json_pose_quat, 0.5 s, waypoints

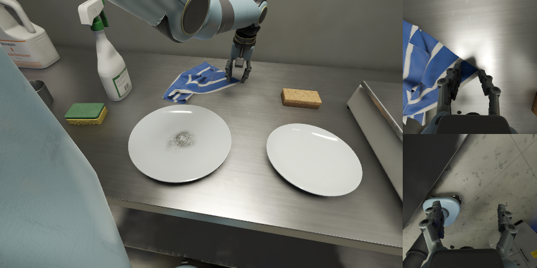R 486 -406 888, 0 0 -100, 0 -100 0, 104. L 586 502 914, 8 15 -99, 62 -78 -7, 38. Camera 117 65 1289, 39 55 -73, 82 -58 0
{"right": {"position": [0.486, -0.406, 0.888], "rotation": [0.000, 1.000, 0.000, 0.000], "gripper": 0.104}, "left": {"position": [0.586, 0.502, 0.914], "rotation": [0.056, -0.942, -0.326, -0.061], "gripper": 0.038}}

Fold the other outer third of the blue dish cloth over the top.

{"left": {"position": [0.581, 0.507, 0.904], "rotation": [0.057, -0.941, -0.326, -0.065], "gripper": 0.018}}
